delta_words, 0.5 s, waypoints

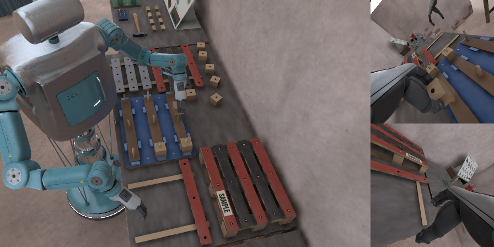R -145 1096 455, 0 100 0, 87 0 -49, 82, tips 15 -2 125, 21 95 126, 4 95 126. L 21 1100 991, 0 100 1, -23 0 97, 45, tips 15 -15 125, 21 -75 125, 4 -75 125. Base. Camera 1245, 4 78 63, 100 -5 0

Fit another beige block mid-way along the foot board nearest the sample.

R right 0 open 1t500500500i500500500m500500500 L left 1 down 45 tipaway 0 close 15t501482497i500512498m500508498 B500500500
